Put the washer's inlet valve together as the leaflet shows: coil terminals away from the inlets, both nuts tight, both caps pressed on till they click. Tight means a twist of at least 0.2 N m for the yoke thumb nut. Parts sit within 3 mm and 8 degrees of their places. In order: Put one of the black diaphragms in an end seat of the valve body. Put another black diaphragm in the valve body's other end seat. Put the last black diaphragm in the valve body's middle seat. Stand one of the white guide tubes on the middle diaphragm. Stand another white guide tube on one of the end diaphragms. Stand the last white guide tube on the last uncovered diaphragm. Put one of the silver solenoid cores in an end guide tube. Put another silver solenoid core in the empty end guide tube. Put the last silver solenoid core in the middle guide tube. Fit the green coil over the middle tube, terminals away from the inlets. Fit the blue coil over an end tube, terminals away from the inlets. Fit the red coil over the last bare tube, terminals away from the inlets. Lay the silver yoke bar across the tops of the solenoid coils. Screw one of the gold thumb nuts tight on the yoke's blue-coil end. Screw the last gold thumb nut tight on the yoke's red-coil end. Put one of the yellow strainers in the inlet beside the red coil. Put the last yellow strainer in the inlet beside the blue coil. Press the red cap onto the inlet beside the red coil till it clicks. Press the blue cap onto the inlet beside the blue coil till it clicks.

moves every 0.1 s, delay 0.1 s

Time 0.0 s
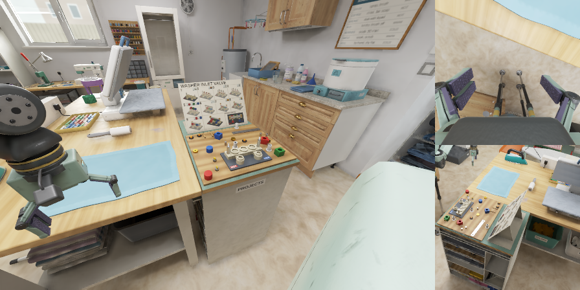C534 R420581301500600500576500565120e410544214 E460534

hold
B500499499
B502495497
B503490494
B505484490
B506479486
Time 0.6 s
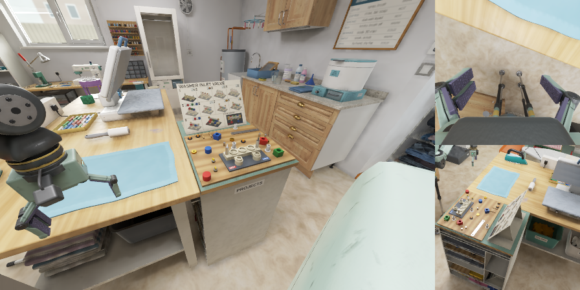C534 R420581301500600500576500565120e410544215 E460534

B508474484
B509470481
B510466479
B511463476
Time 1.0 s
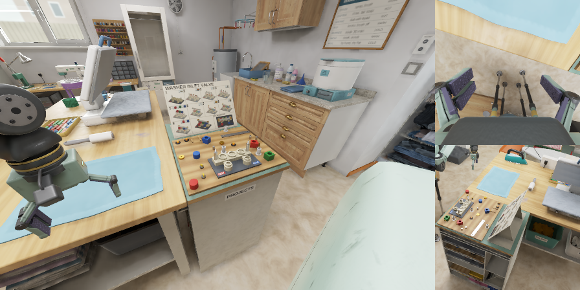C534 R420581301500600500576500565120e410544215 E460534

B512461475
B513458474
B513456473
B513455472
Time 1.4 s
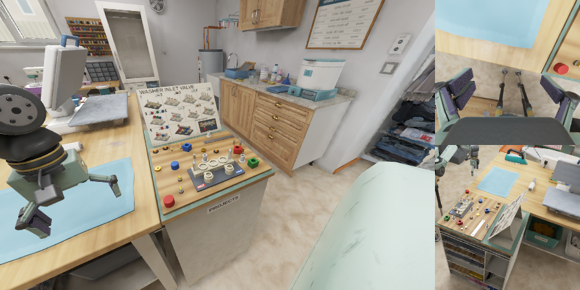C534 R420581301500600500576500565120e411544218 E460534

B513455471
B513456472
B513457473
B512459474
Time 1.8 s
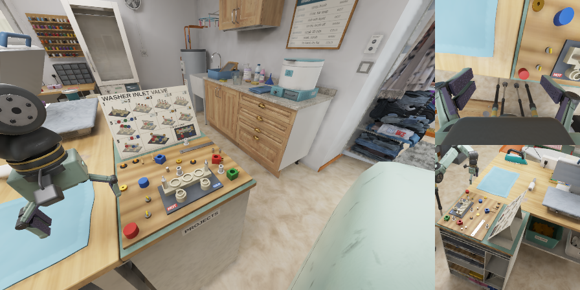C534 R420581301500600500576500565120e411544218 E460534

B511461475
B510464477
B510467479
B509471482
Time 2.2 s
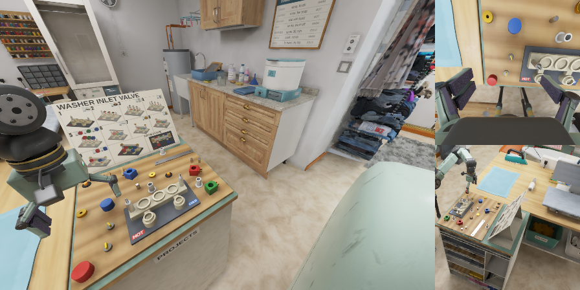C534 R420581301500600500576500565120e411544217 E460534

B508476485
B506480488
B504486491
B503491494
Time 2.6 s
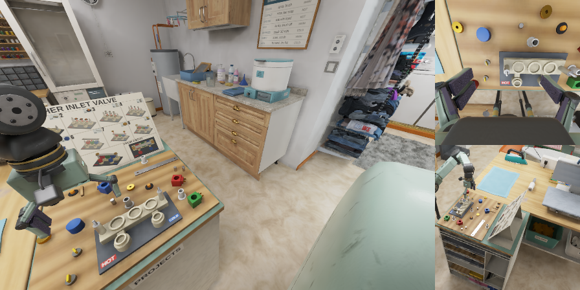C534 R420581301500600500576500565120e410544215 E460534

hold
hold
hold
hold
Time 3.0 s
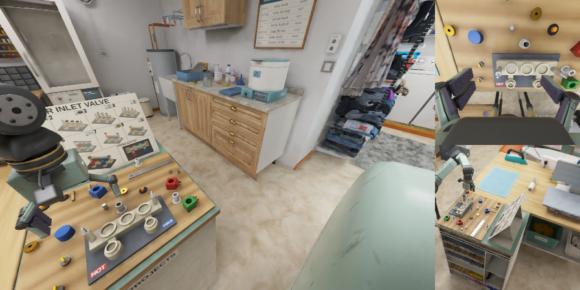C534 R420581301500600500576500565120e410544214 E460534

hold
E501500
E516503
E544510
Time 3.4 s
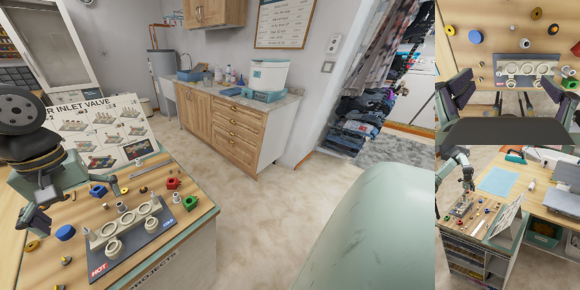C534 R422581303500600500578500562120e409544217 E461535

E579517
E607524
E619526
E612524
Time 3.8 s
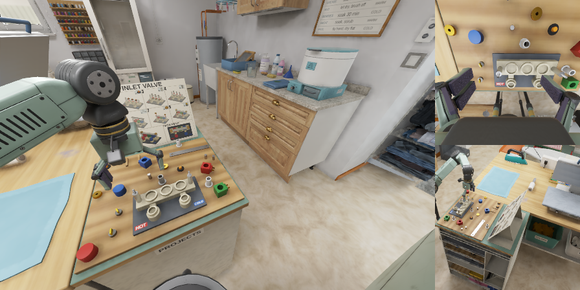C539 R453580326500600500595500530120e411543249 E482539

E588519
hold
hold
hold
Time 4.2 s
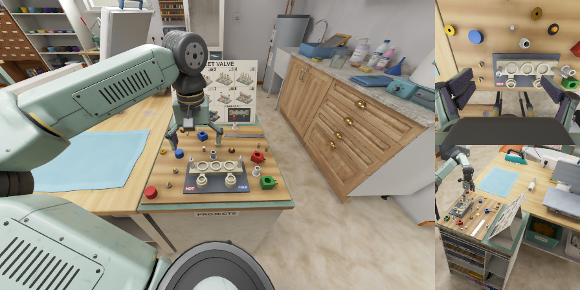C543 R483578335500600500600500501120e420541274 E499543

hold
hold
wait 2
R509497506500494500460
R519495514500488500460
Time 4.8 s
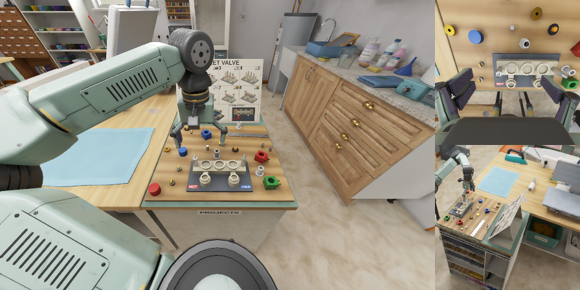C543 R484578335500600500600500501120e421540276 E500543

R530501522500481500460e518493532
R537511527500476500460e520504545
R541519530500474500460e522510549
R541523530500475500460e524514548
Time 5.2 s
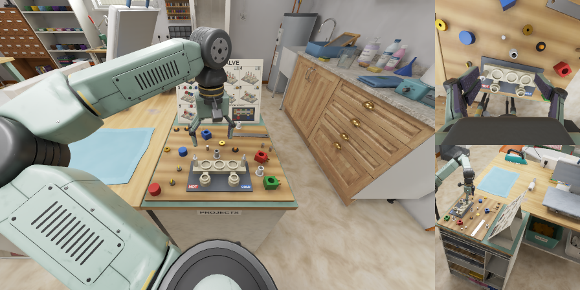C543 R497580344500600499595500530094e430540292 E500543

R538526527501477500460e523512540
R531526523501480500460e520507529
R523524517501485500460e514512523
R517523512501489499500e508519520
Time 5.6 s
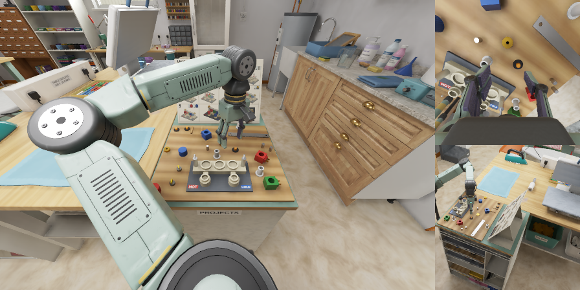C543 R512591355499600499581501559057e439544307 E500543

R508517506501494499500e502516511
R503510502
R501505500
hold
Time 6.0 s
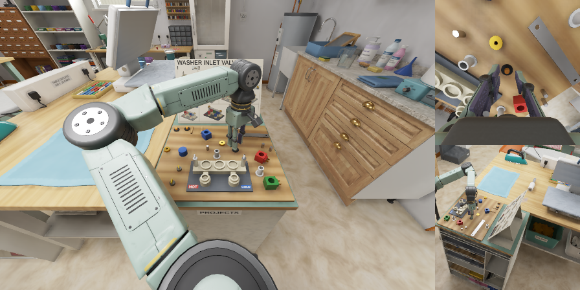C543 R515597358500600499576500565031e440549310 E500543

R500501500500500500500
hold
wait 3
R499502500
R499505499
